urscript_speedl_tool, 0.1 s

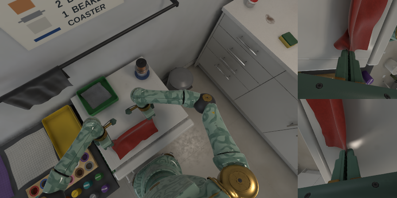R 6 881 173, 21 93 -29, -53 36 77, 3. L -198 880 28, 22 93 -29, 54 -36 -76, 2. Base. Camera 1795, 0 95 31, 100 0 0

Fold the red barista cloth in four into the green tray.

speedl(in_tool([0.000, 0.121, 0.041, 0.44, 0.04, 0.00]), a=5) # right
rq_move(243) # right
speedl(in_tool([0.007, -0.129, 0.039, -0.30, 0.01, 0.03]), a=5) # left
rq_move(255) # left
set_base([0.000, 0.000, 0.00])
